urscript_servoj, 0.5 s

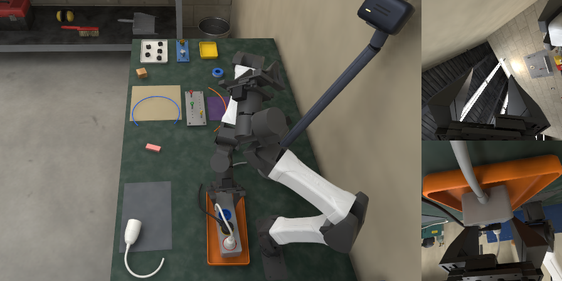R joints 69 22 107 6 73 -16, 199 168 41, -4 73 -68, -100 -4 1, 62. L joints 42 -33 115 -31 38 77, 125 27 504, -17 -91 39, 66 -40 -64, 75. Camera 345 660 1037, -10 -61 -79, -99 9 6
servoj([1.2022, 0.3876, 1.8662, 0.1091, 1.2692, -0.2814]) # right
rq_move(45) # right
servoj([0.7287, -0.5720, 2.0063, -0.5482, 0.6637, 1.3409]) # left
rq_move(0) # left

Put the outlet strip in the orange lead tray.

servoj([1.2022, 0.3893, 1.8801, 0.0835, 1.2710, -0.2737]) # right
rq_move(79) # right
